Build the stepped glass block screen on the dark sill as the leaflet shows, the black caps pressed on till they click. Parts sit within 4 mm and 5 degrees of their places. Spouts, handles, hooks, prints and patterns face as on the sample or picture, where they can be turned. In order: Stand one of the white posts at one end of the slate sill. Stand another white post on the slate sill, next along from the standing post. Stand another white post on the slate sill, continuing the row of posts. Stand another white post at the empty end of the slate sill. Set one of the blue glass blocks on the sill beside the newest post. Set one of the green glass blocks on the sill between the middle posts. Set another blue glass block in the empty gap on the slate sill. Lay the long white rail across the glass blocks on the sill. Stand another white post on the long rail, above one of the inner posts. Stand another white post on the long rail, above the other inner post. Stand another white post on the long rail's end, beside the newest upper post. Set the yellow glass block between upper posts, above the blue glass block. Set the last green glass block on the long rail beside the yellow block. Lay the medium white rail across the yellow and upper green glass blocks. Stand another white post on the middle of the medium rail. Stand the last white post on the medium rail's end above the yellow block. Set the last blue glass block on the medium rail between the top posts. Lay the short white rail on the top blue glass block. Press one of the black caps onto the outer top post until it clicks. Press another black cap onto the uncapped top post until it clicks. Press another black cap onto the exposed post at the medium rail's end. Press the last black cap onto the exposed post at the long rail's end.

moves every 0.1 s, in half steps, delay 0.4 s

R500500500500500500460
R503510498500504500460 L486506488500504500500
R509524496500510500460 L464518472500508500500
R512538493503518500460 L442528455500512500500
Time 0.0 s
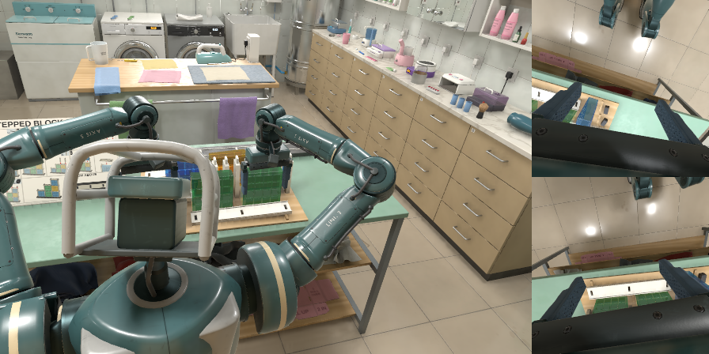C532 R511651465500600500406500465110e567607417 L439640435499600500406500465110e380599390

R517548493503524500460 L426534443500516500500e417520454
R518550491503528500460 L419536438500518500500e413526445
R520552490503532500460 L418538436500518500500e415534441
R518552491504532499466 L418538436498518501500e421542439
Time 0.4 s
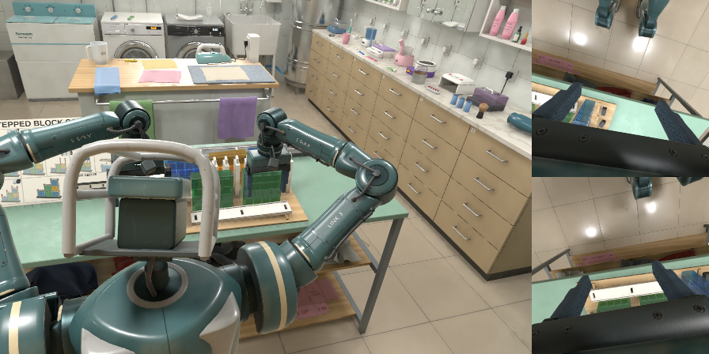C532 R512654464500600500405500469086e568608417 L434643431499600500405500469110e376599388

R520552493504530499500 L418538436498518501500e426546433
R518548491503526500500 L418538436498518501500e429552428
R517544493502520499500 L418540436500520500500e435560421
R511530495502512499500 L421544436500520500500e444564417
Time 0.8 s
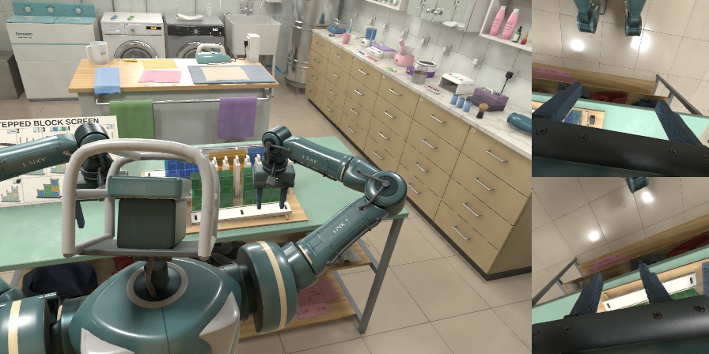C532 R516666462500600503400500491050e574614415 L417651417500600501402500482110e357605376

R503512498 L424548437498520501500e452568414
L428552439498520501500
L431556439498520501500
L433562440498520501500
